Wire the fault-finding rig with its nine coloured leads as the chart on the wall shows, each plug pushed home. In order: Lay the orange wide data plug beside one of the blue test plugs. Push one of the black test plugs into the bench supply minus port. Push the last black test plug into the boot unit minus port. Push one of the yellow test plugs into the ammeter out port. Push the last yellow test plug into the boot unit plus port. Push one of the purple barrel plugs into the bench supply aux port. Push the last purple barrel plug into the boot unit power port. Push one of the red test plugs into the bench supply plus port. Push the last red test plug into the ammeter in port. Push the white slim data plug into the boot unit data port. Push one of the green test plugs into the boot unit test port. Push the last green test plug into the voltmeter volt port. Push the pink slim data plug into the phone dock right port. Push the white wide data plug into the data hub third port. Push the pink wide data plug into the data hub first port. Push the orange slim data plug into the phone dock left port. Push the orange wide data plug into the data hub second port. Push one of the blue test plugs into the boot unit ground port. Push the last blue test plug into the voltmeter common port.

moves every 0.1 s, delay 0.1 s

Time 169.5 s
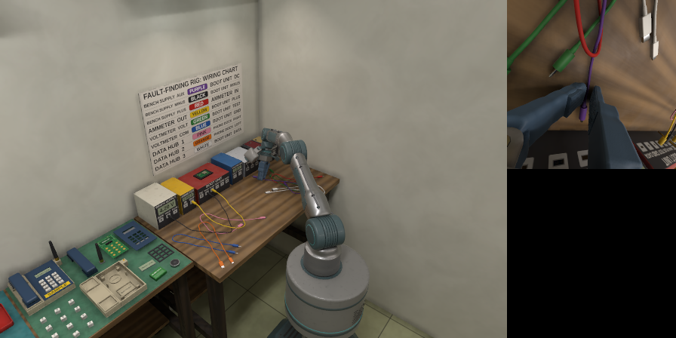C531 R506775677481592467454462420010e544696609

R499504498499500500497
hold
hold
hold
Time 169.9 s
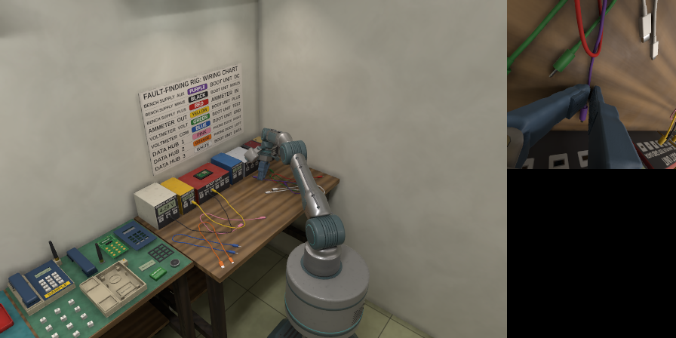C531 R506775677481592466454461420005e544697610

hold
hold
hold
R499501498500500500514
R499497498
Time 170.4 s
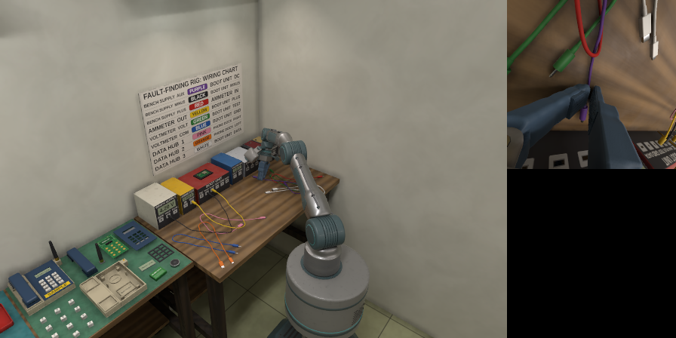C531 R506775677481592466454461420005e544697610

R494496500500503500500
R488499503499506500500
R483501504498508501500
R482502502498508501500
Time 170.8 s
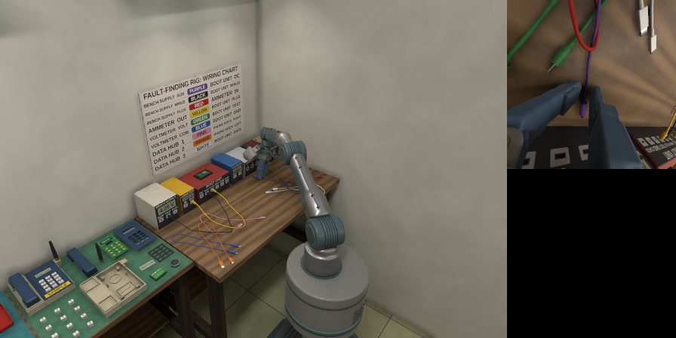C531 R504774678479592467450461423019e543698610

R487503500498505501500
R494505499
R497507498499499501503
R497509498499499501490
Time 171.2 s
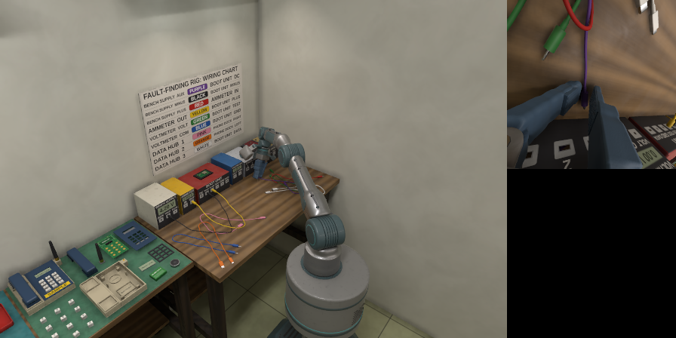C531 R500774679476591467444459428018e542701611

hold
R497508497
hold
hold
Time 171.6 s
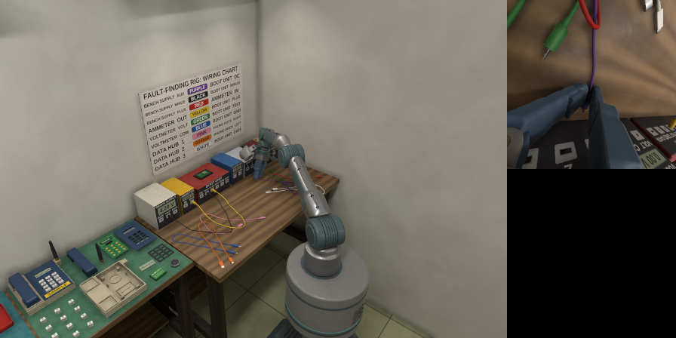C531 R499775680475591467445459427008e542702612

hold
R498502498501501499500
R499500499503502498504
R499502500
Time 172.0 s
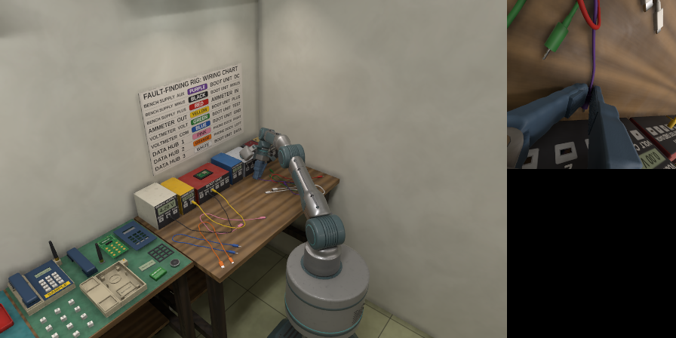C531 R499775680476591468444460427008e542700611

R499505499
R500506499500500500497
R500506499
hold
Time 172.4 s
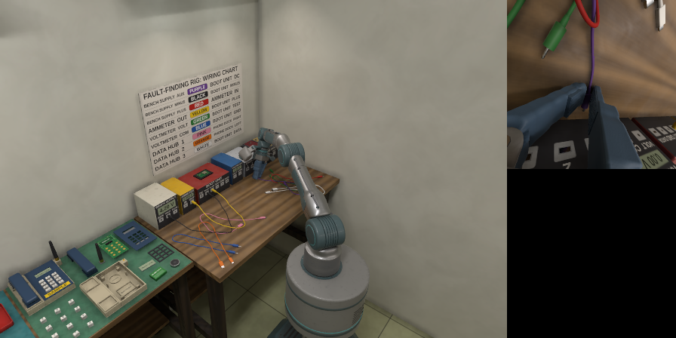C531 R499775680476592470443461427009e541700611

hold
hold
hold
R502497498
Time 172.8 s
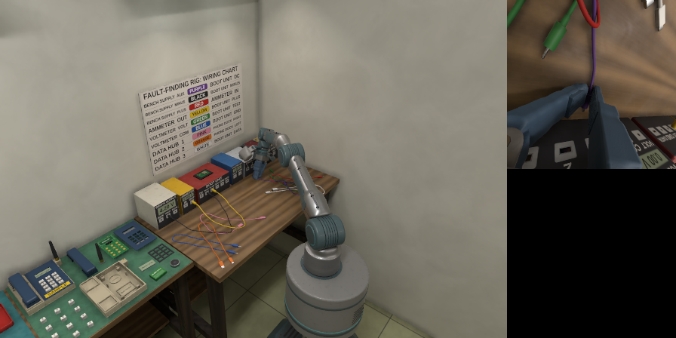C531 R499775680476592469444461427008e542701611

R505488497
R508473495502500499500
R511462493
R513454491502500499500
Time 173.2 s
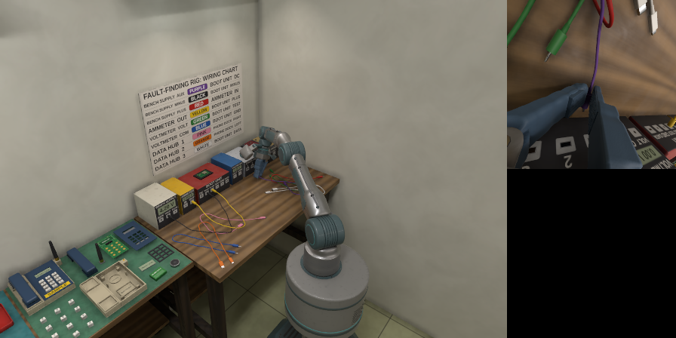C531 R501771679476592470443461427008e543696609

R515451491501501499500
R516447490501501499500
R517447491502502499500
R516448491507502500500
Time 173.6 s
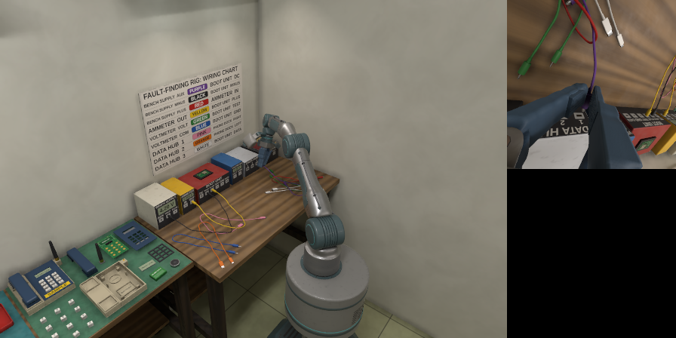C531 R507751676477593472442464427008e546683603

R516449490512502502500
R516448489514502503500
R516448490515503504500
R516448491515503504500
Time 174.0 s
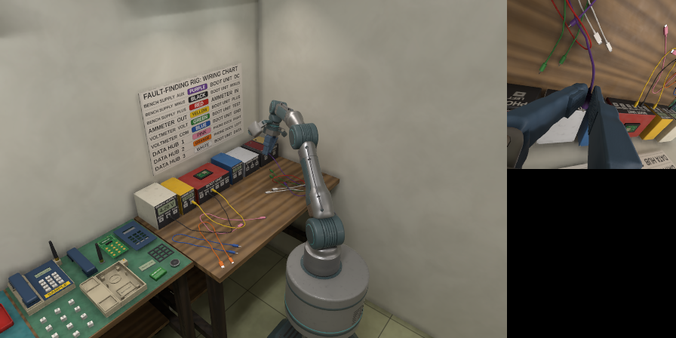C531 R514729672474596487440473424008e552665589

R516448490515503504500
R516448490515503504500
R516447490515504504500
R515447490514504504500
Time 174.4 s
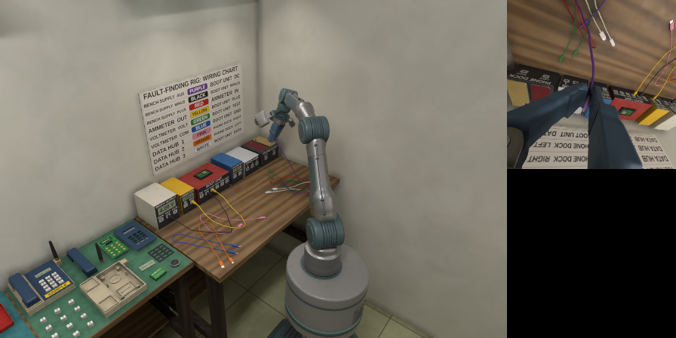C531 R521705668467594513438489423008e560648565

R514447489514504504500
R514447489515505504500
R513446488515505505500
R512446488515504505500
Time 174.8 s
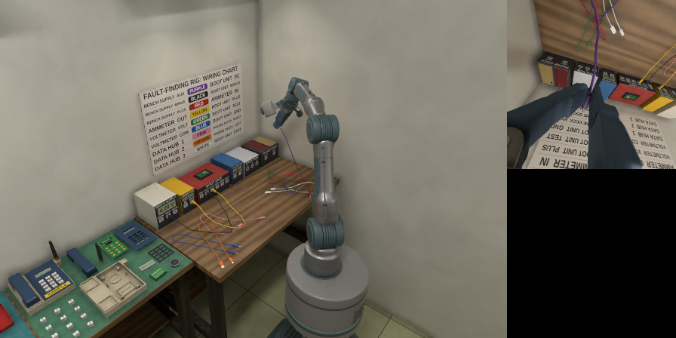C531 R527686665464588532434499425008e564642552

R512447488514504505500
R510446487514504506500
R509446486515504506500
R507445486515504507500
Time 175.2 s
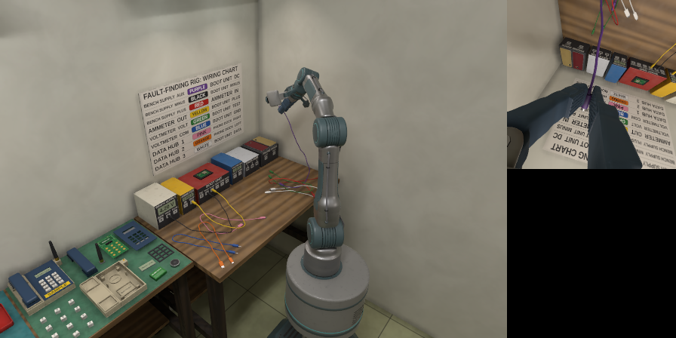C531 R532663660459576551429509430008e567638536

R506444485514503507500
R505444486514503507500
R504445485514503507500
R502445484514502508500
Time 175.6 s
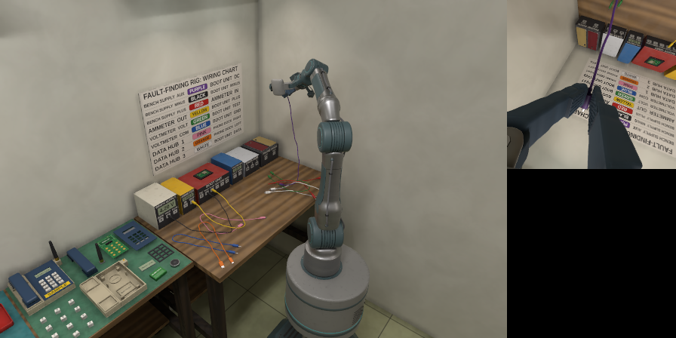C531 R534640654456559568424516437008e568637523

R502444484514501508500
R500445484510501507500
R499448483505501506500
R499458486502501504500
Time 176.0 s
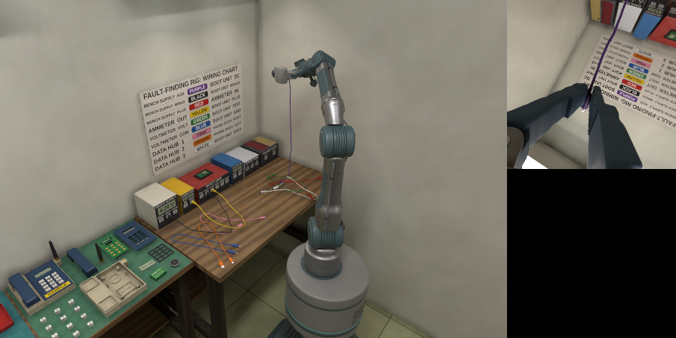C531 R535614647452540578421517442008e568637516

R499470490501500503500
R499484494
hold
hold
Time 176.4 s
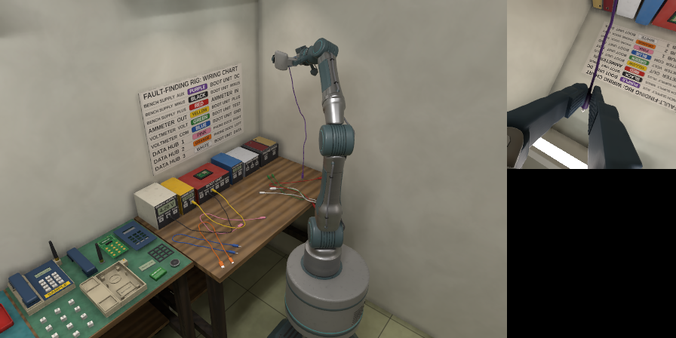C531 R534604644450537578420515442008e568637518

hold
hold
hold
R501498498
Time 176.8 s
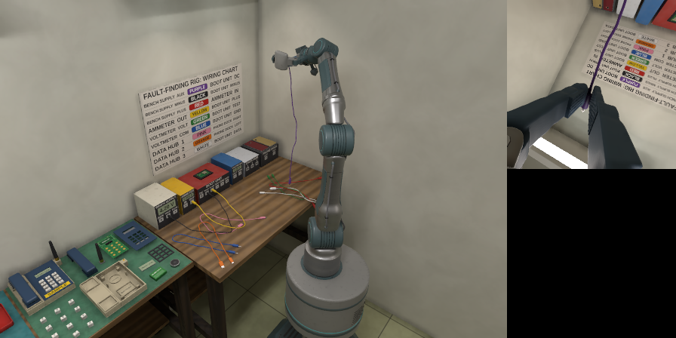C531 R534604644450537579420515442008e568637518

hold
hold
R501499498
hold
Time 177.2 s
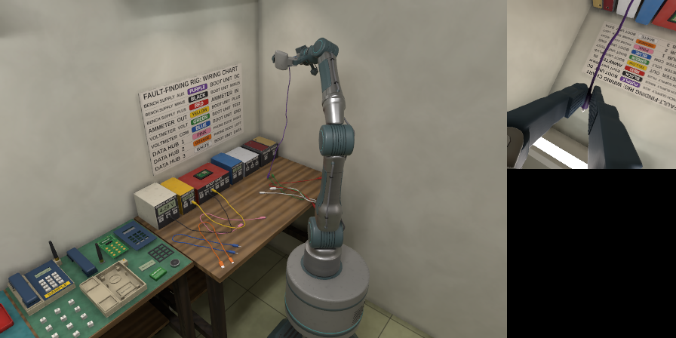C531 R534604644450537579420515442008e568637518

hold
hold
hold
hold
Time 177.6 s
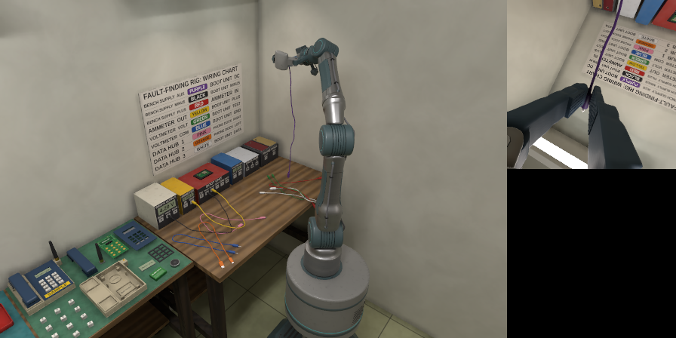C531 R534604644450537579420515442008e568637518

hold
hold
hold
hold
